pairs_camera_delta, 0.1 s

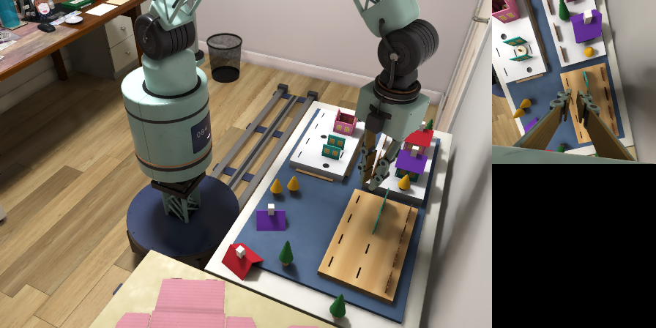R 302 32 1019, -1 74 67, 66 51 -56, 16. Camera 1629, 0 -75 -66

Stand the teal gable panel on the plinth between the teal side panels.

position x=+12 y=+30 z=-31 rotation rx=-1.0 ry=-11.1 rz=-10.3
